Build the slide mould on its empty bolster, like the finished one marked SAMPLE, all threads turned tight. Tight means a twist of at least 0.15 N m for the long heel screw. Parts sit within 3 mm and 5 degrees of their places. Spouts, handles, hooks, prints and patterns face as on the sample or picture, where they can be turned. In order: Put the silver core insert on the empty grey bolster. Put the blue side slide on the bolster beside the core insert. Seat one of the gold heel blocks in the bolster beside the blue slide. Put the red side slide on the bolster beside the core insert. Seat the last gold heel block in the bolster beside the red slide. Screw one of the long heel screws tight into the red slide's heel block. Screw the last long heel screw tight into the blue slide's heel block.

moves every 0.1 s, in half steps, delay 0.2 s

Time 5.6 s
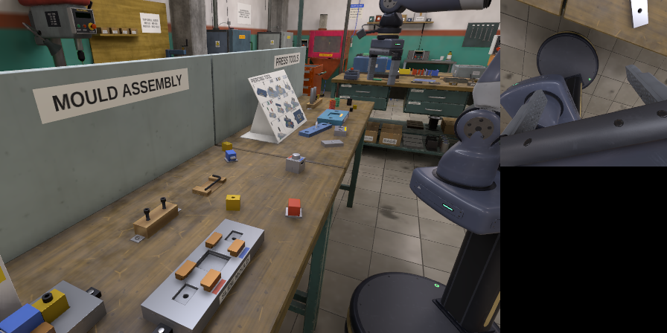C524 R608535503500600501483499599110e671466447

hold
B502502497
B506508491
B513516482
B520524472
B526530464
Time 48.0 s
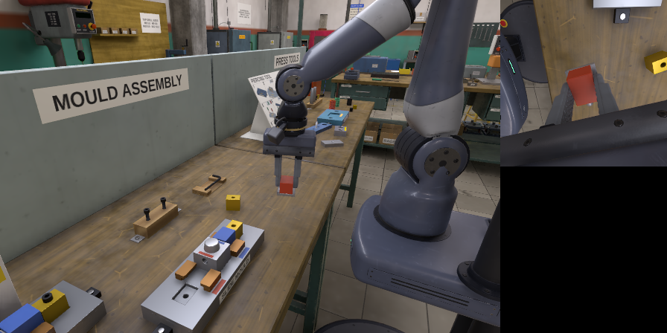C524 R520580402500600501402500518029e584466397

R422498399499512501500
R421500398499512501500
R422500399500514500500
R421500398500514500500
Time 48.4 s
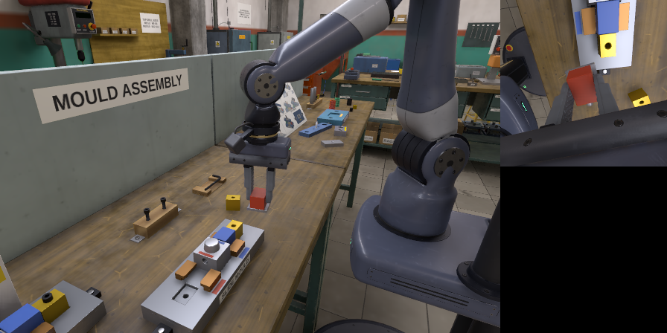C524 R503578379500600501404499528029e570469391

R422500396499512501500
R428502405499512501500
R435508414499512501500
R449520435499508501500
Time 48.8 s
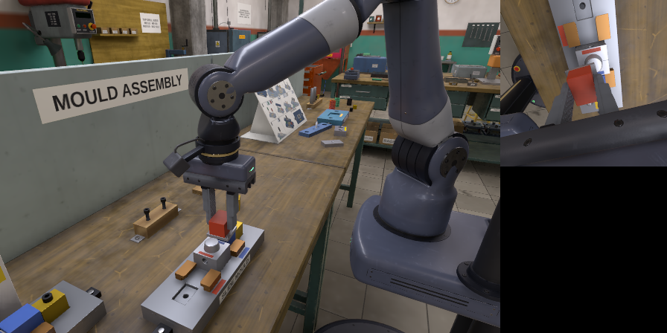C524 R485578357500600501407499537029e555477381

R466530457499504501500
R481538477499504501500
R491542489
R498532496
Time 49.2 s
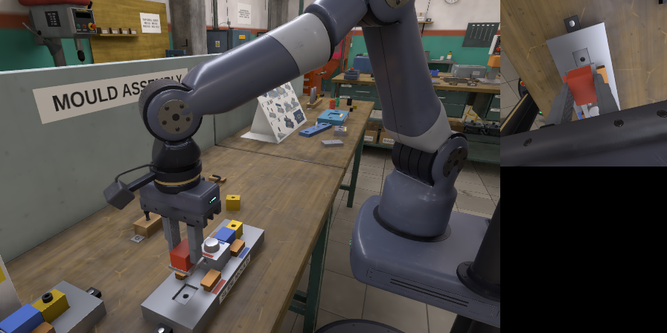C524 R474583342500600501410499543029e544486373

R501520501
R503508503
hold
hold
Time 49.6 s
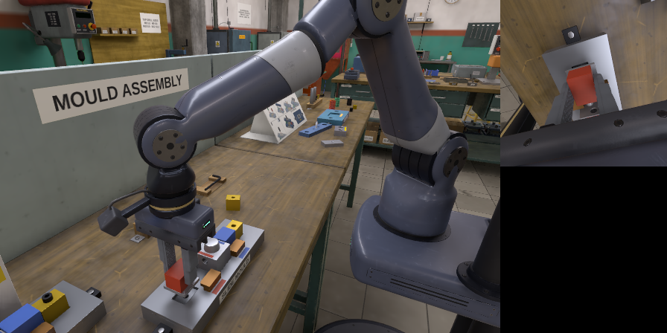C524 R472590340499600500410499544029e540489371

R501506499
R503514497500498500500
R503520497
R501518501
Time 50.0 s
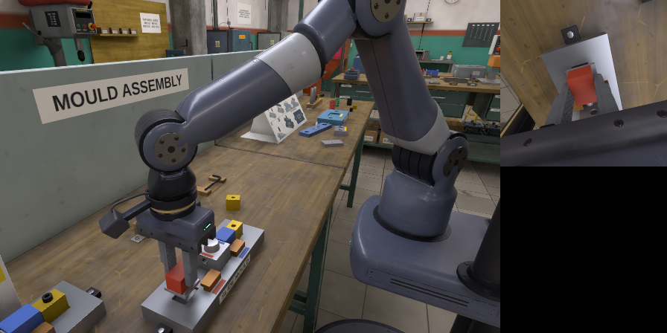C524 R472591340499600500410499544029e540490371

R505512510
R510506518
R515502528
R516502529
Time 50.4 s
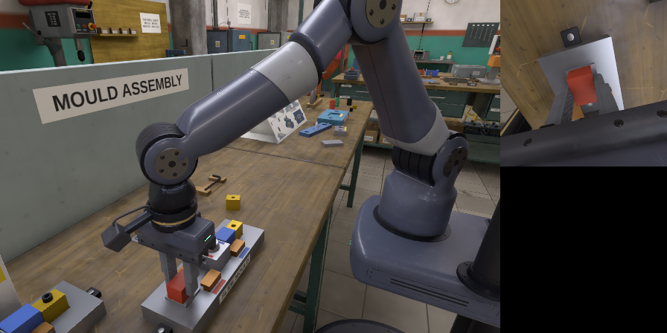C524 R472595340499600500410499543029e538491370

R515504531
R514504526
R512504525
R511504521
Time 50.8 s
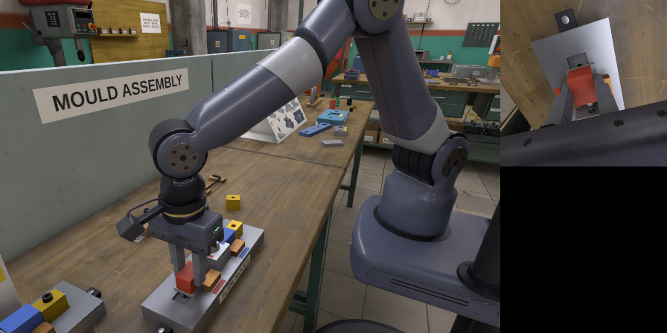C524 R475595345499600500410499543029e540488373

R509502517
R508502515
hold
hold
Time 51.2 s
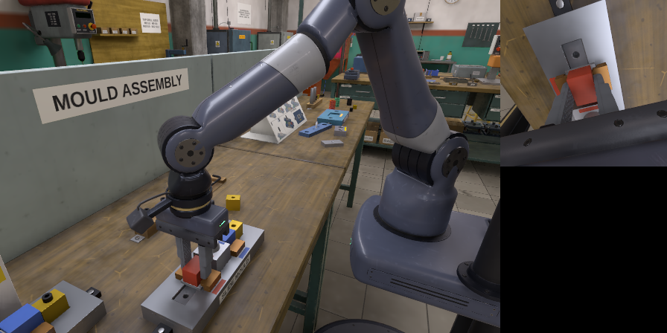C524 R477595349500600500410500543029e541487374

hold
R502504504500500500513
hold
hold
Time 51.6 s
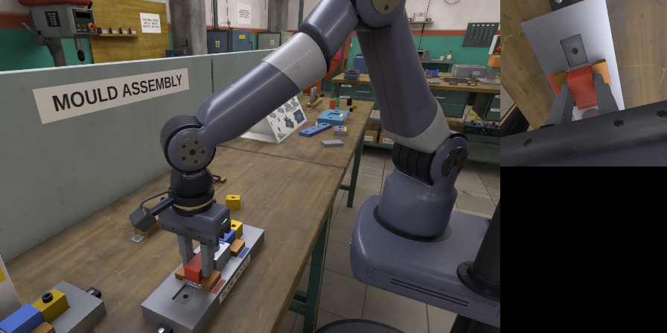C524 R477595350500600500410500543029e542486375

hold
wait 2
R503488500
R503472503
R503452514500506500500
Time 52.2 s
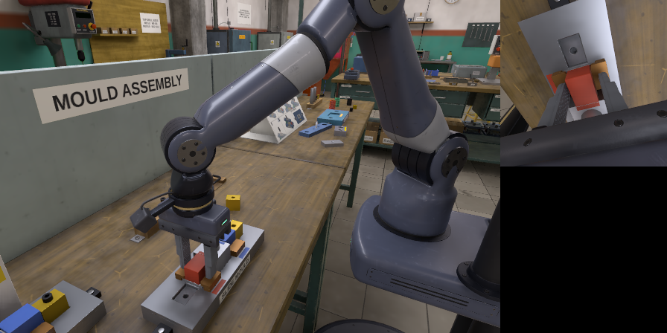C524 R477596350500600500410500543042e541487375

R505442532500514500500
R512450566500530500500
R517468596500546500500
R519484614500556500500
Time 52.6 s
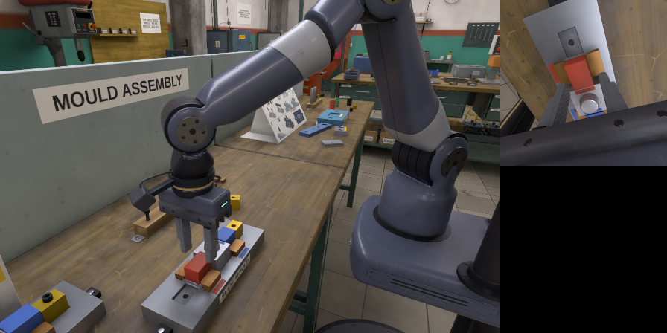C524 R478587354500600500412500548042e546483378

R521494618500558500500
R521498618500558500500
R519498617501558499500
R519500620501558499500
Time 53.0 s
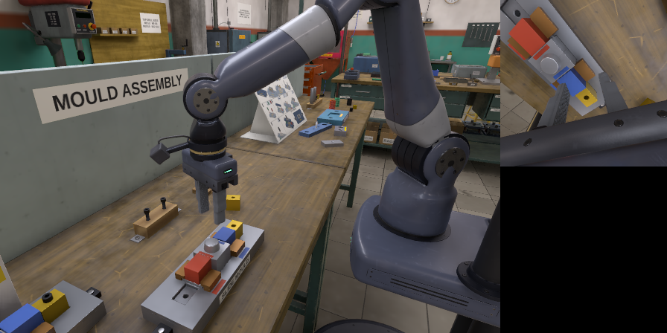C524 R482583376500600500437500577042e552477389

R521500618500558500500
R519504606500552500500
R516510594503546500500
R511520570503534500500
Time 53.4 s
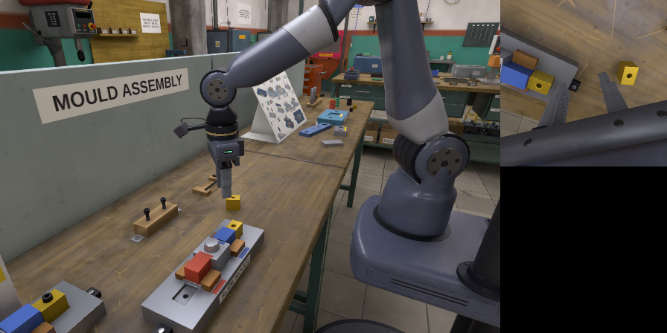C524 R486583402500600499475501597042e555475398

R510530545500522500500
R505538527500514500500
R503540517
R502536507501502501500
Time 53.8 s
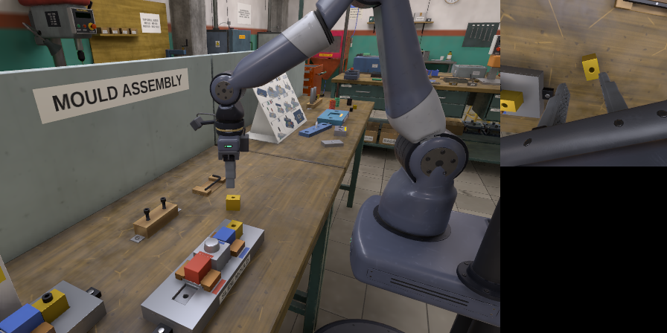C524 R488587417500600499502501600042e554476405

R503528503500502500500
R503514500
R501504501
hold
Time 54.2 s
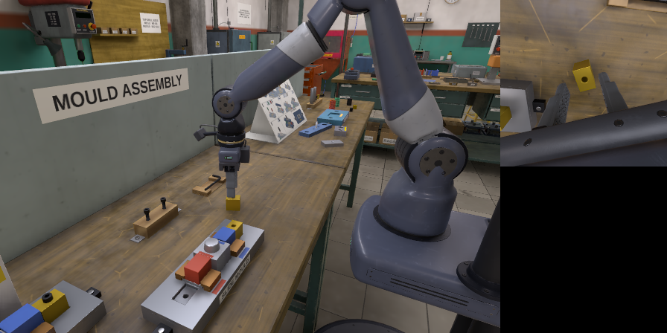C524 R489595420500600500506500600042e550479406

hold
R503504500
R503512500
R503522500
R501530501501500501500
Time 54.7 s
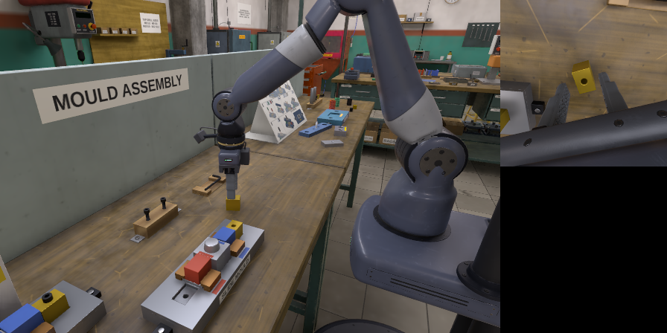C524 R489596420500600500506500600042e549479406

R501526501
R503516500500500500460
R503508500500500500460
R501504501500500500460
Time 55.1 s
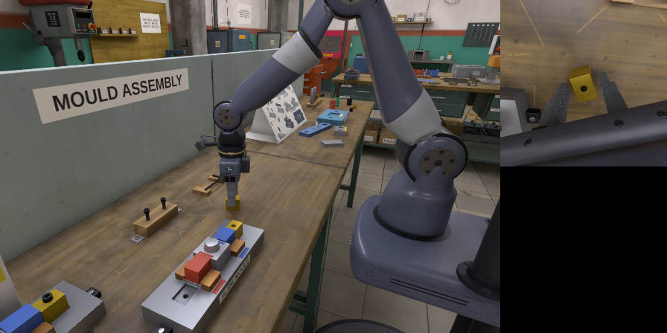C524 R489602420500600500506500600042e546481407

R501500501500500500468
hold
hold
hold
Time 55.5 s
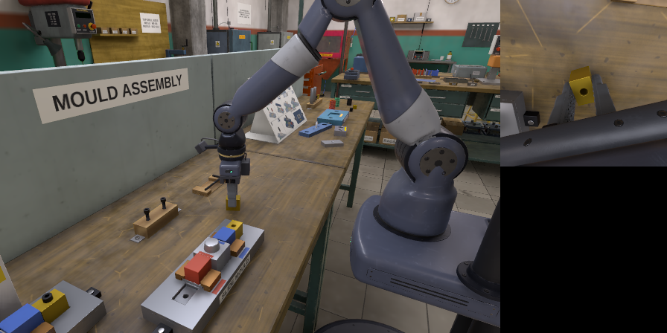C524 R489603420500600500506500600025e545482407

R501488501
R501474501
R501466501
R503468500
R503478500
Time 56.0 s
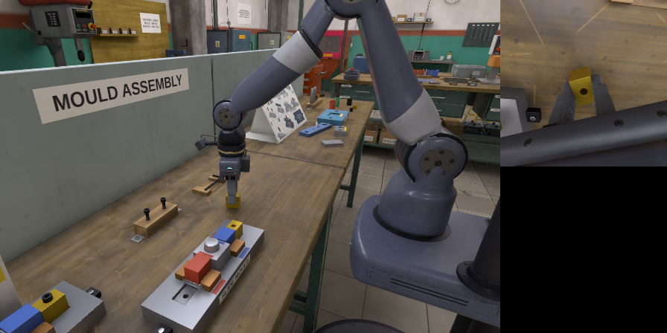C524 R489600420500600500506500600025e547481407

hold
hold
hold
R500486500
R501470499
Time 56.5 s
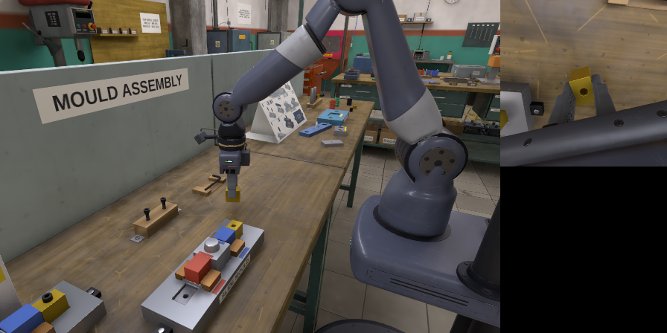C524 R489597420500600500506500600025e549479406

R500448486500494500500
R496432469500486500500
R490432435500472500500
R484446406500460500500
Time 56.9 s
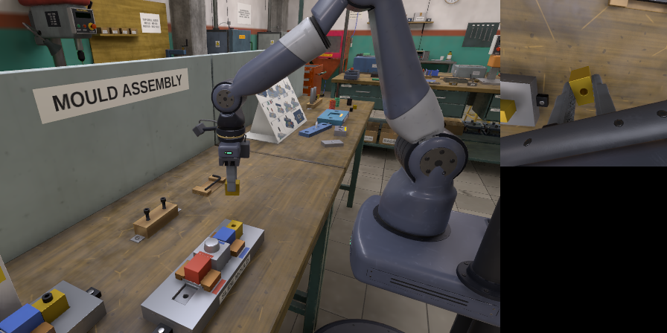C524 R488589418500600500503500600025e552477405

R480468387500452500500
R478484380499448501500
R478494378497446500500
R479496379499448499500
